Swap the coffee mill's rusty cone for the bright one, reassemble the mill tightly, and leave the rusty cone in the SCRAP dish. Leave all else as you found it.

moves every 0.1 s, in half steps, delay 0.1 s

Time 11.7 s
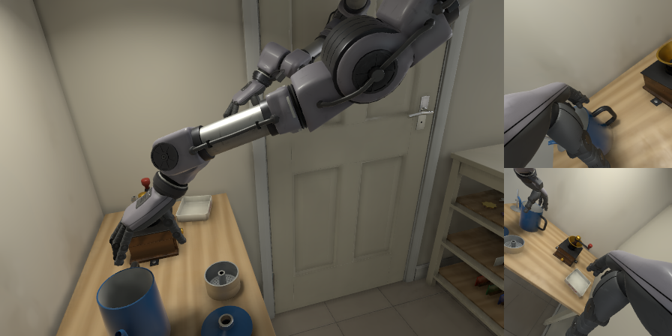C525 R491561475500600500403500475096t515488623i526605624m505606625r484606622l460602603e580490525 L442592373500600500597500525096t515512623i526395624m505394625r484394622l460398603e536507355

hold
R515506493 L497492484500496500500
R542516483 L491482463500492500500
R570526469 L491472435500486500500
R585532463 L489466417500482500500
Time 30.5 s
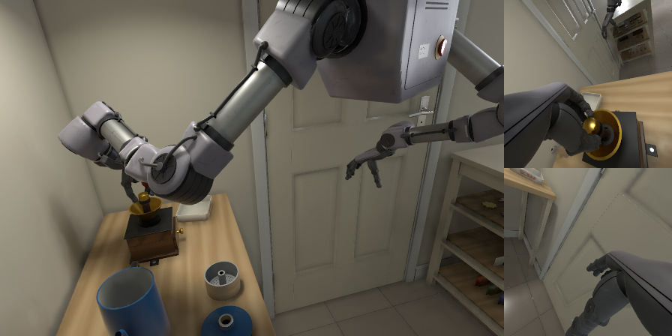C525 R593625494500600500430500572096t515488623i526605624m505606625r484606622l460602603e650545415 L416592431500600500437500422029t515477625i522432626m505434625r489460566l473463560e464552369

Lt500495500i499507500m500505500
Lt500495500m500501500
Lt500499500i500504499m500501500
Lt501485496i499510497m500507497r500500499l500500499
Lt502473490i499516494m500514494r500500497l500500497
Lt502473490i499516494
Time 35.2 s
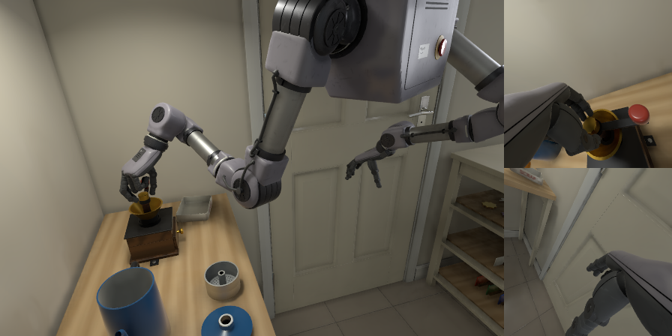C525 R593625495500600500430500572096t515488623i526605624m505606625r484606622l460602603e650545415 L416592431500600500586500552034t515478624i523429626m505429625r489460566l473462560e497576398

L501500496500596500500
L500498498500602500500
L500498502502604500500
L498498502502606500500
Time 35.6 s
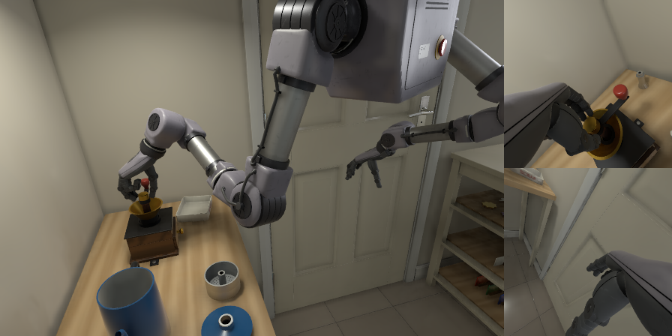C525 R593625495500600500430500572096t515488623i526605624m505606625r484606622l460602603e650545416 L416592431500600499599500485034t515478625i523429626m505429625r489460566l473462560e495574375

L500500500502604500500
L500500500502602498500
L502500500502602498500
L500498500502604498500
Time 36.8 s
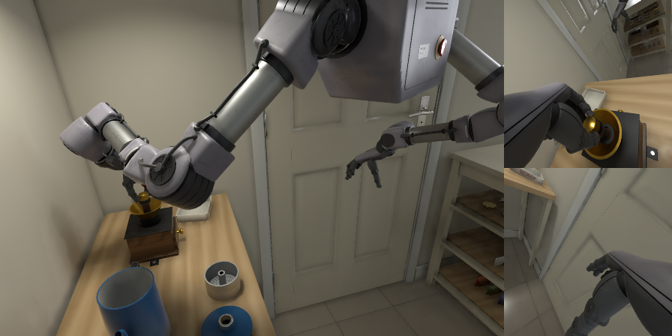C525 R593625495500600500430500572096t515488623i526605624m505606625r484606622l460602603e650545415 L416592431500600501439500421025t515474625i522434626m505433625r489460566l473462560e464552368

L500498498t500500499m500504500
Lt500500499m500505500
Lt500493498i500505499m500502499
L500498500500494500500t501481495i499510498m500506497r500500498l500500498
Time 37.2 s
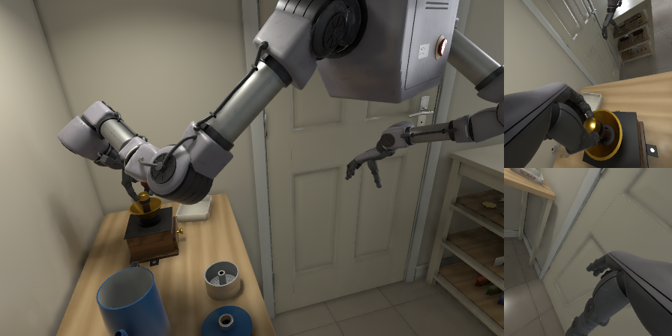C525 R593625494500600500430500572096t515488623i526605624m505606625r484606622l460602603e650545415 L416592431500600500438500422023t515473624i522434625m505436626r489460566l473462560e464552369

L498500498500454502500t502477493i499511497m500507496r500500497
L498500500500412502500m500508496r500500497l500500497
L500500498500388502500i499511497r500500497
L500500500500384500500t503477492i499513496m500510496r500500497l500500498
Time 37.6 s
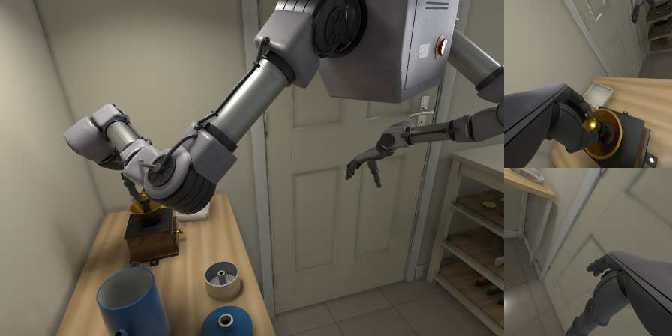C525 R593625494500600500430500572096t515488623i526605624m505606625r484606622l460602603e650545416 L416592430500600499484499401020t514471624i522434625m505436624r489460562l473462557e469548354

L500500500502384500500t504475491i499515495m500511495r500500497l500500498
L500500500504382503500t504473490i499516495m500512495r500500497l500500498
L502500502502382502500r500499497l500500498
L500500502502384502500l500499498
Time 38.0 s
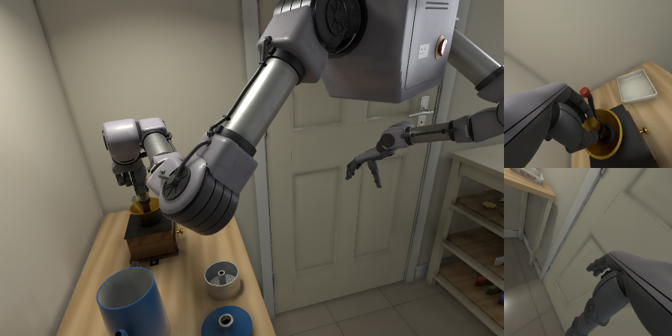C525 R593625494500600500430500572096t515488623i526605624m505606625r484606622l460602603e650545415 L416592430500600500561499421020t514470624i522435625m505437624r489460558l473462554e480555348

L500498502500382502500r500499498l500499498
L500498502500382502500
L498498502498380500500
L498498502498382500500t505472490r500498499l500499499
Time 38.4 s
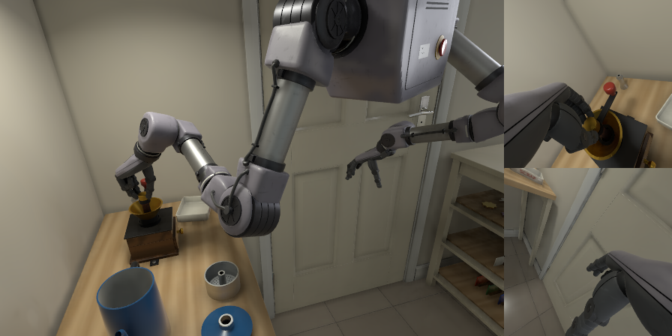C525 R593625494500600500430500572096t515488623i526605624m505606625r484606622l460602603e650545415 L416592430500600501600500491020t514471624i522435625m505437624r488459556l473461552e496574375

L500498502498382500500
L500498502498390500500t504478493i499511497m500508497r500499500
L500498502496430499500t501492498i500504499m500503499r500501500
L498498502496470499500t499500500i500499500m500499500r500502501l500501501
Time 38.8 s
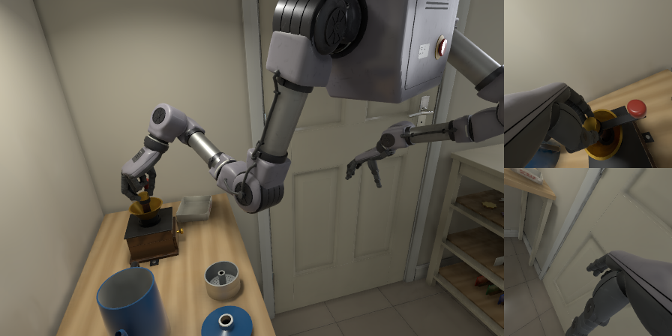C525 R593625495500600500430500572096t515488623i526605624m505606625r484606622l460602603e650545415 L416592431499600501581500559021t514472624i522435625m505437625r488457556l472460551e497575400

Lt500501500
L500500500i500499500
Lt501500500i500499500m500499500
Lt501502500i500497500m500497500
Lt501504499i500495500m500494500r500500503l500501502
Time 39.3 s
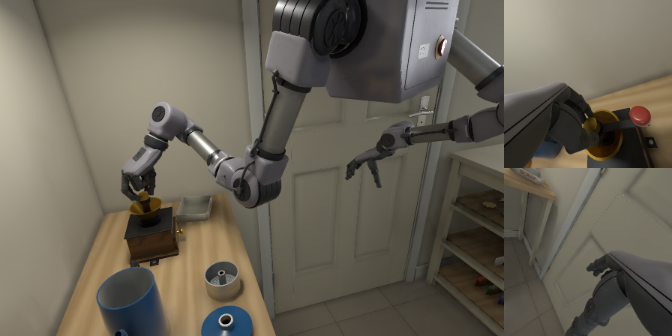C525 R593625494500600500430500572096t515488623i526605624m505606625r484606622l460602603e650545415 L416592431499600500579501561025t514474625i522433625m505435625r488459557l473461552e497575401

Li500496500r500501505l500501504
Lt500502500i500498500m500497501r500501506l500501505
L500500500500506500500r500501506l500500504
L500500500500540498500r500500504l500500503
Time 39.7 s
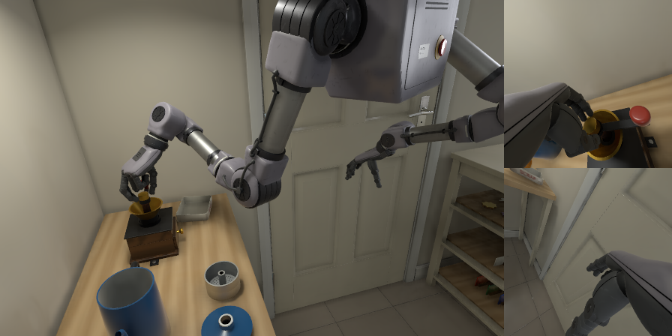C525 R593625494500600500430500572096t515488623i526605624m505606625r484606622l460602603e650545415 L416592431500600499579501561034t515478624i523429625m505430625r489460562l473462557e497575401

L498500500500578498500t500499500
L500502498500598500500
L500500498502602500500r500500501
L500500500502604500500
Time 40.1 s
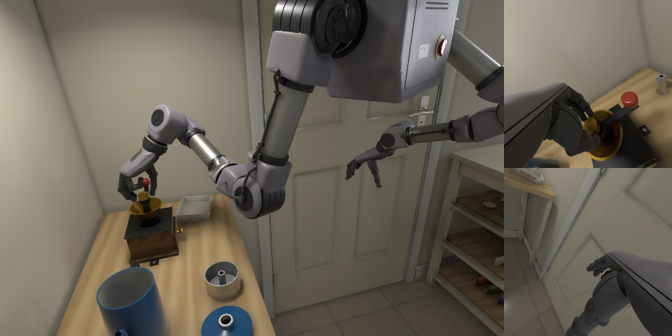C525 R593625494500600500430500572096t515488623i526605624m505606625r484606622l460602603e650545416 L416592431500600499599500512033t515477624i523429625m505430625r489460565l473462559e497575382

L500498500502604500500
L500498500502604498500
L500498500502604498500
L500500500502604498500
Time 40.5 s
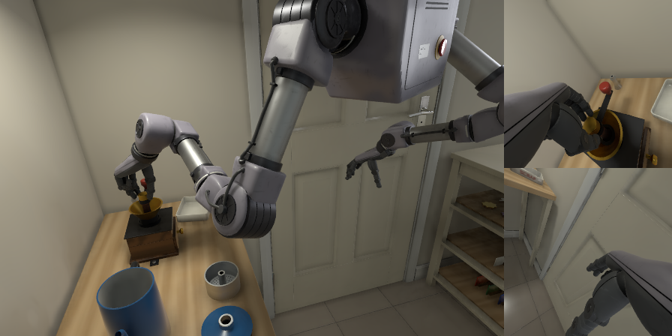C525 R593625494500600500430500572096t515488623i526605624m505606625r484606622l460602603e651545416 L416592431500600499582500443033t515477624i523429625m505430625r489460566l473462559e485562354

L502500500502602498500
L500500500502602498500
L498498500502602498500
L498496502502602498500
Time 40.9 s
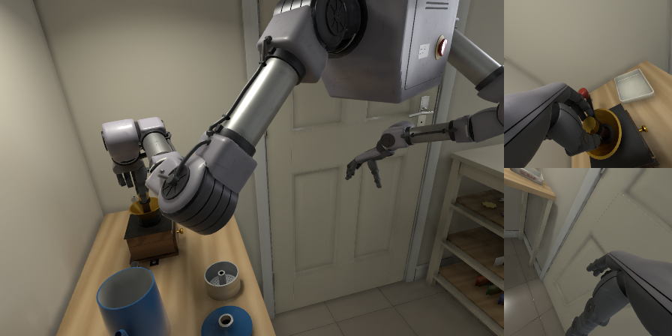C525 R593625494500600500430500572096t515488623i526605624m505606625r484606622l460602603e650545415 L416592430500600499523499403033t515477624i523429625m505430625r489460566l473462559e472547347

L500496502500602498500t500499500i500502500m500502500
L502498502500604498500t500495500i500505500m500505500
L502498502500596498500i500505500m500505500
L502498502500566498500t500496500i499505500m500505500
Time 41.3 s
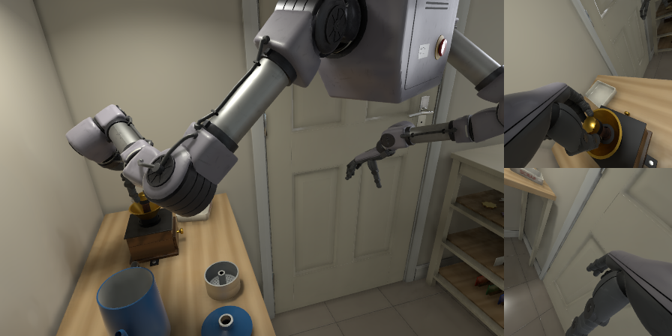C525 R593625494500600500430500572096t515488623i526605624m505606625r484606622l460602603e650545415 L416592430499600500454499411027t515475624i522432625m505433626r489460566l473462559e465551365

Lt500496500i499506500m500505500
Lt500501500i500501500m500505500
Lt500495499i500503499m500502499
Lt501484495i499508497m500507496r500500498l500500499
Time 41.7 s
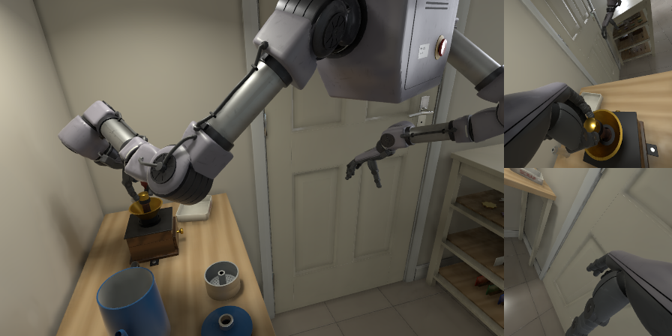C525 R593625494500600500430500572096t515488623i526605624m505606625r484606622l460602603e650545415 L416592431500600500437500422023t515474625i522435626m505437626r489460566l473462559e464552369

L498500498500492500500t502478493i499511496m500509495r500500497l500500497
L498500500500454500500m500509496r500500497
L498498500500412500500t503481494i499511497r500500497l500500498
L500500498500388502500t503478493i499512496m500510496r500500497l500500498
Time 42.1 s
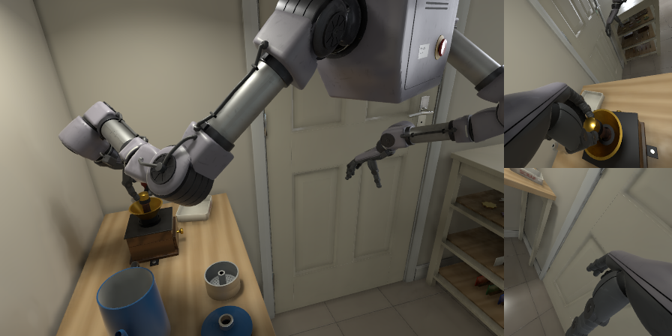C525 R593625495500600500430500572096t515488623i526605624m505606625r484606622l460602603e650545416 L416592431500600499455499411020t515471624i522436625m505437625r489460563l473462556e467550359

L500500500500384502500t503476492i499514496m500512495r500500497l500500498
L500498500502384502500t503474490i499516495m500513494r500500497l500500498
L500498500504386503500r500499497l500499498
L500500500502386502500r500499497l500499498
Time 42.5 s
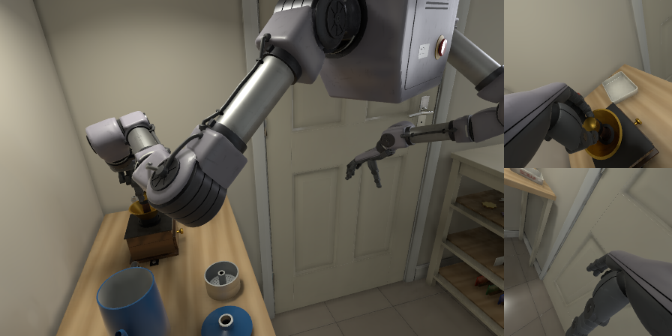C525 R593625494500600500430500572096t515488623i526605624m505606625r484606622l460602603e650545415 L416592431500600499535499406019t514471624i522436625m505437625r489460559l473462554e477551346

L500498502502384502500l500499498
L498498502500380502500
L498498500500380502500t504473490r500499499l500499499
L498498500498382502500
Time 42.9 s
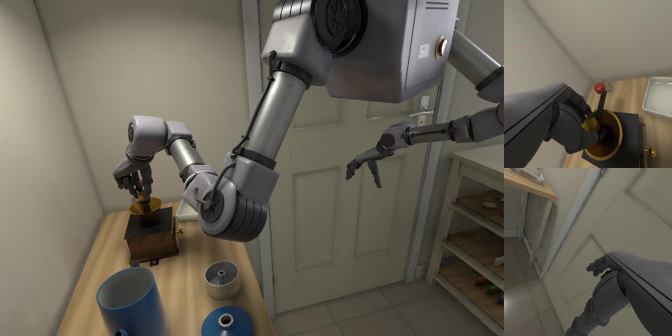C525 R593625494500600500430500572096t515488623i526605624m505606625r484606622l460602603e650545415 L416592431500600501592500461019t514471624i522436625m505438625r488459557l473461552e493571367

L500498500498380500500
L500498500498382500500
L500498500496390499500t503479493i499511496m500509496r500499500
L500498502496430499500t501493498i500504499m500503499
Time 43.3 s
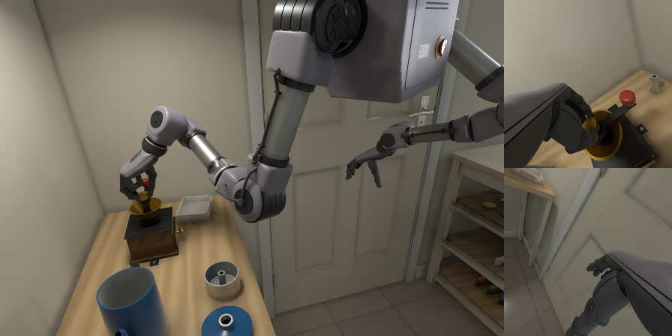C525 R593625495500600500430500572096t515488623i526605624m505606625r484606622l460602603e650545415 L416592431500600502591500542019t514472624i522437625m505438625r488458556l472460551e497576396

L500498502498468500500t500501500i500499500m500499500r500501500
L500498500498494500500r500501500
Lt501500500i500499500m500499500
Lt501500500i500499500
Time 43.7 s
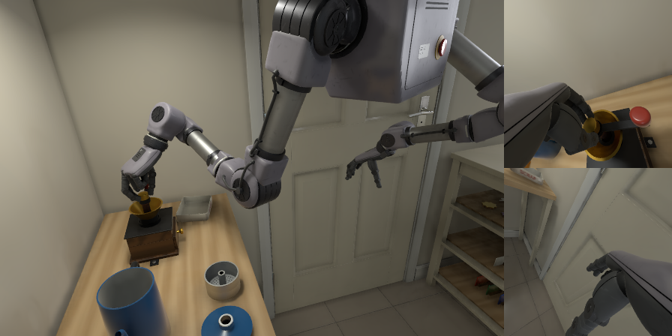C525 R593625494500600500430500572096t515488623i526605624m505606625r484606622l460602603e650545415 L416592431500600500579500561024t514474624i522435625m505436625r488458556l472460551e496575401

Lt501502500i500497500m500497500
Lt501505500i501494500m500493500r500501503l500501502
Lt501504500i500495500r500501505l500501504
Lt500501500r500501505l500501505
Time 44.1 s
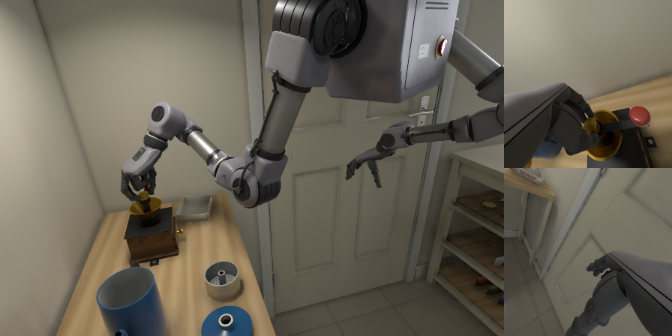C525 R593625494500600500430500572096t515488623i526605624m505606625r484606622l460602603e650545415 L416592431500600500579500561032t515477624i523430625m505431625r488459558l473461553e496575401

L502500500500506500500m500499500r500501506l500501505
L500502500500540500500t500499500l500501504
L500502498500578500500r500500504
L501502496500600500500
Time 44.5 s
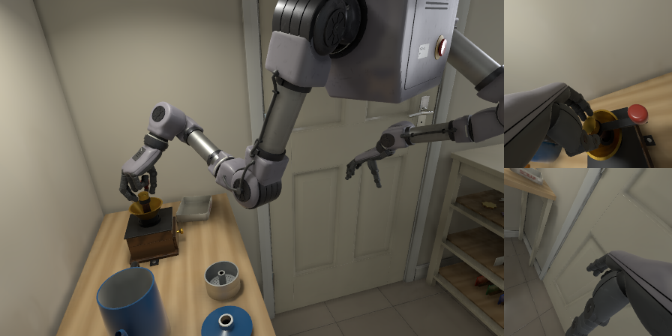C525 R593625495500600500430500572096t515488623i526605624m505606625r484606622l460602603e650545416 L416592431500600500589500546034t515477624i523429626m505429625r489460565l473462559e498576394

L500498498500602500500
L498498502500602500500
L500498502502604498500
L500500500502606498500
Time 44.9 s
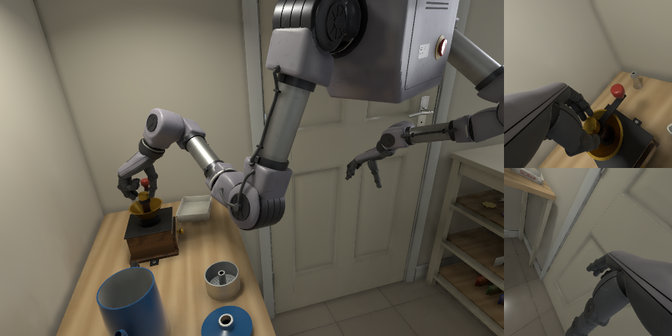C525 R593625495500600500430500572096t515488623i526605624m505606625r484606622l460602603e650545416 L416592431499600499597500476034t515477624i523429626m505429625r489460566l473462559e493571368

L500498498502604498500
L502500500502602498500
L502500500502604498500
L500500500502602498500
